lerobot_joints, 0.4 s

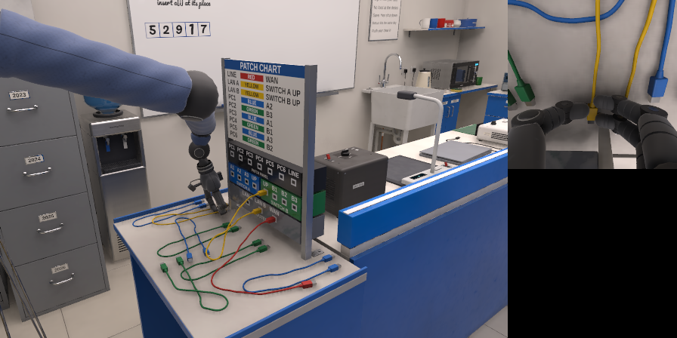R joints 72 3 -104 63 -67 -24 73, 850 100 810, 22 -10 -97, 21 98 -5, 7, tips 0 -16 158, 15 11 160, -15 15 160. Torso joints 905. Base. Camera 182 -1051 1464, 55 76 -34, 80 -59 -2
{"j1.pos": 71.6, "j2.pos": 2.6, "j3.pos": -104.3, "j4.pos": 63.3, "j5.pos": -67.2, "j6.pos": -24.0, "j7.pos": 72.7, "grip.pos": 4, "thumb_x.pos": 0.0, "thumb_y.pos": -16.0, "thumb_z.pos": 157.9, "index_x.pos": 15.2, "index_y.pos": 10.8, "index_z.pos": 159.8, "middle_x.pos": -15.2, "middle_y.pos": 15.3, "middle_z.pos": 159.7, "t1.pos": 905.3, "forward.pos": 0.0, "left.pos": 0.0, "turn_left.pos": 0.0}

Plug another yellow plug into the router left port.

{"j1.pos": 72.8, "j2.pos": 6.0, "j3.pos": -102.6, "j4.pos": 73.4, "j5.pos": -71.4, "j6.pos": -26.5, "j7.pos": 78.9, "grip.pos": 0, "thumb_x.pos": 0.0, "thumb_y.pos": 1.1, "thumb_z.pos": 147.2, "index_x.pos": 15.2, "index_y.pos": -4.7, "index_z.pos": 150.8, "middle_x.pos": -15.2, "middle_y.pos": -1.3, "middle_z.pos": 151.4, "t1.pos": 905.4, "forward.pos": 0.0, "left.pos": 0.0, "turn_left.pos": 0.0}
